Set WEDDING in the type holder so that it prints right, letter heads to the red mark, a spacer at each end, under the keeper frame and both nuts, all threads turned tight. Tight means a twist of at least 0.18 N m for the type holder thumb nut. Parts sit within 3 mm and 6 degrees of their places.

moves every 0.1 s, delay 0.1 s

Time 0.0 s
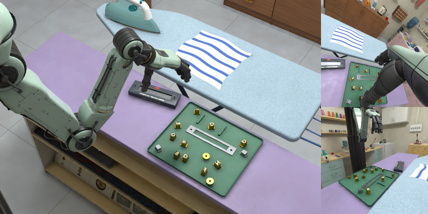C550 R501769511500600500587500550115t519487648i527625649m505626650r484626645e434782467

hold
Rm500498500
Ri497500500m500477498r500488501
Ri495500500m501448482r500451492
Ri493500499m502436455r502430465
Rm502453450r503440438
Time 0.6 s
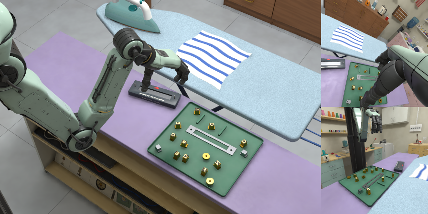C550 R501769511500600500587500550092t519487648i522623649m506573630r483576636e434782467

Rm502480464r504472445
Rm501495486
Rm500498492r500500491
Ri500501500m500500494
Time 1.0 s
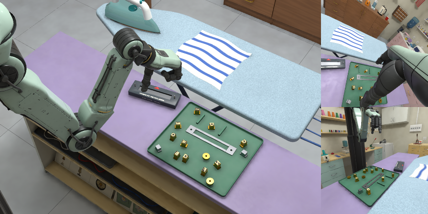C550 R501769511500600500587500550081t520487647i520621650m508552594r487548581e434782467

R499500499500498499500t500503501i500497500
R499499498501494498500t500507501i500494500
R498499496502490497500t500510501i500491500
R497499494502487496500t500511500i500490500
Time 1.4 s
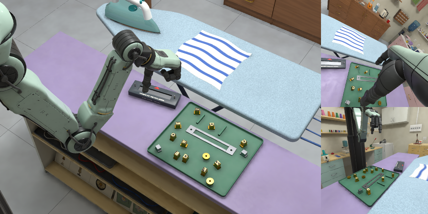C550 R501769510503600501582497557070t520494649i520614650m508553589r487548580e433783464

R497499494502485495500t500510500i500490500
R497500494502484494500t500510500i500489500
R496502494502483494500t500511500i500489500
R496505493502483494500t500511500i500489500
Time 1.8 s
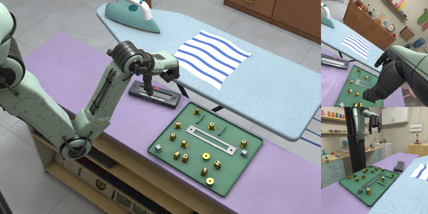C550 R499769508511599506565489575051t520507649i520600650m508553589r487548580e430784459

R497507493501483494500t500511500i500489500
R497510493501484494500t500510500i500489500
R497513494501484494500t500510500i500489500
R497516494500484493500t500510500i500489500
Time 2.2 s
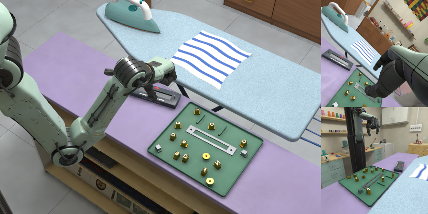C550 R498774505519598511542482589031t520520649i520587650m508553589r487548580e424786454

R497519494499484493500t500510500i500495500
R496522493499484493500t500510500i500495500
R497524493499485493500t500499500i500498500
R497527494499486493500t501508498i502486497m500500498r500500498
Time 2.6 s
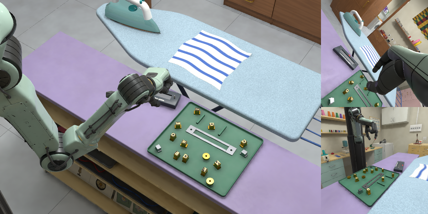C550 R497783502526595515517480596017t520530649i520580650m508553589r487548580e417788450

R497528495499487494500t500501500i500498500m500500501r500500499
R497528495498488494500t500504500m500500501
R498528496498489494500t499502501i499505501r500500501
R498528496499491495500t500509498i501491498m500500499r500500499
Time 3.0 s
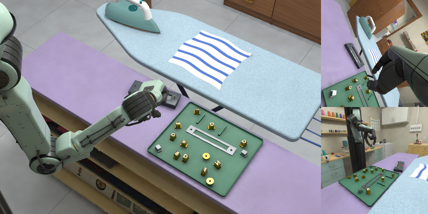C550 R496795501532593518497482598013t520533649i521577650m508553590r487548579e410789449

R498527496499492496500t501519495i503480494m500499496r500500497
R498527497498492496500t500500501i500502500m500499500r500500501
R498528497498492495500t499494502m500500501r500500502
R498528496498492495500
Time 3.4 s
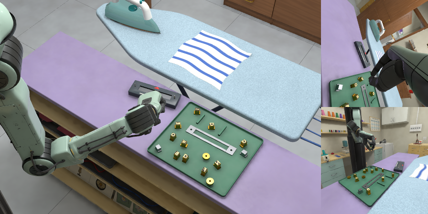C550 R496808499536591521483484597004t520539648i521572649m508552589r487548579e405789448

R498528496498492496500i499505501
R498527497498492496500t500499500
R498527497498492495500
R498528496498493495500
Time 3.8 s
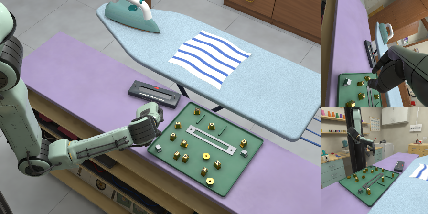C550 R495820498540589523470489595010t519536649i521577650m508552589r487548580e403789448

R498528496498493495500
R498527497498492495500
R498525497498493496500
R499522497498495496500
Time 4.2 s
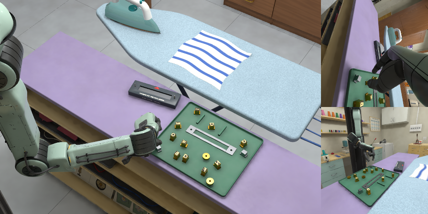C550 R494832496543586526459494591010t519536649i521577650m508552589r487548580e401789447

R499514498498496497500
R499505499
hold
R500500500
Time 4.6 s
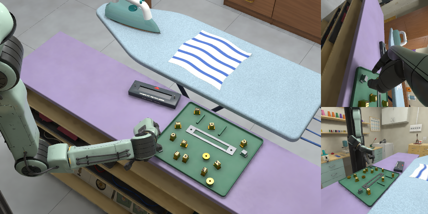C550 R494836496545586526455497589010t519536649i521577650m508552589r487548580e401789447

hold
hold
R509497500500497500500
R519495500500494500500
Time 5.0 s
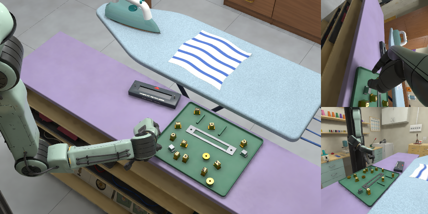C550 R496835496545586526454497589010t519536649i521577650m508553589r487548580e403789448

R524499499500493501500
R523505499500492501500
R519507500500493500500
R515507500500495500500
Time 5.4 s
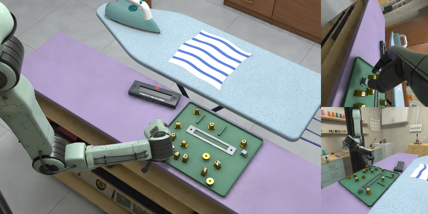C550 R505837496541586531444496583010t519536649i521577650m508553589r487548580e417788449

R508504500500497500500
hold
hold
R501507501
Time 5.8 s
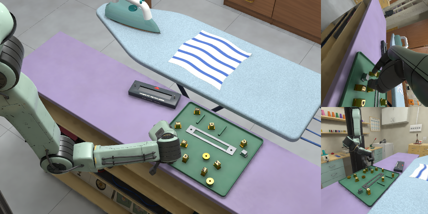C550 R507838496540586533442496581010t519536649i521577650m508553589r487548580e420787449

R502513502
R502514502499499500500
R502512501
R501507501
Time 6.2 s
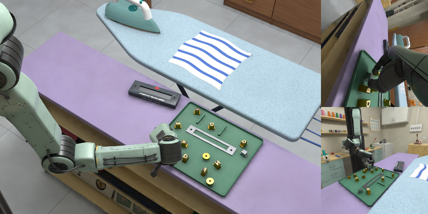C550 R508843496539586532441497581010t519536649i521577650m508553589r487548580e422787449

hold
hold
Rt500502500
Rt500505500i500497500
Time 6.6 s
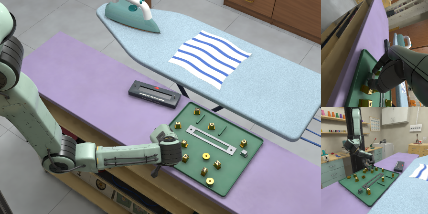C550 R508844497540586532441497581010t519536649i521577650m508553589r487548580e422787449

Rt500505500
Rt500505500i500496500
Rt500499500i500496500
Rt500503499i500498499
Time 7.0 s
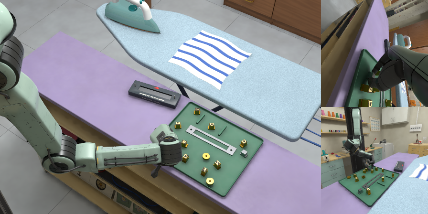C550 R508844497540586532441497581005t519540649i521574650m508552589r487548580e422787449

Rt501510497i501492497m500500497r500500497
Rt502517495i502487496m500500496r500500496
Ri503486496
Rm500500496r500500496
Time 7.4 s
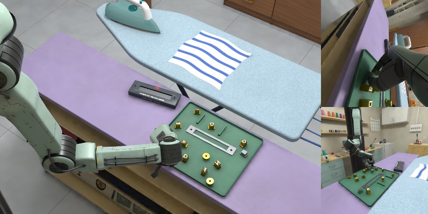C550 R508844497540586532441497581002t520542648i521573650m508553586r487548576e422787449

Rt501515495i502485495m500500496
Rm500500496r500500497
Rm500500496r500501497
R500498500
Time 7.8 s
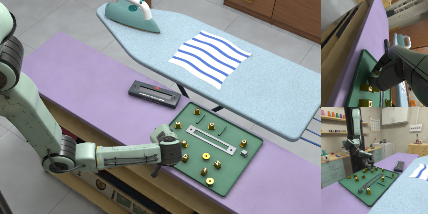C550 R508844497540586532441497581002t519542648i521573650m508553581r487549573e422787449

R501487500t502515495m500500496r500501497
R500475501
R499470507502503500500m500501497r500501497
R498472516504507501500
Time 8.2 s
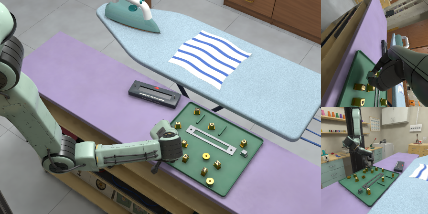C550 R508835498540586532443496582002t519542648i521573650m508553577r487550569e421787449

R497478526506512502500
R497485534507515502500r499502499
R497488537508516502500
R496489538509517502500
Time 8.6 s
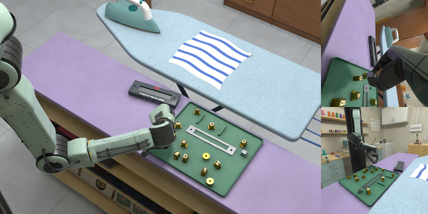C550 R507827512544584531462486591003t519542648i521573650m508554576r486552567e414788450

R496490538508517502500
R496492538506517502500
R497495537505518502500
R497497536503518502500
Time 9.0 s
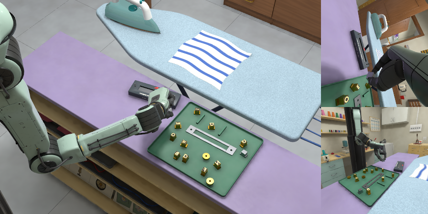C550 R506824528548584526488477597003t519542648i521573650m508554576r486552567e408789450

R497499533501516502500
R497500530499514501500
R498501527498513501500
R498502525498512501500
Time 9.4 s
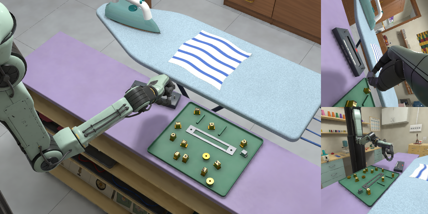C550 R506824541550586513511479597003t519542648i521573650m508554576r486552567e409789453

R498502525498512501500
R498503525497512500500
R498502525496513499500
R498503525497513499500
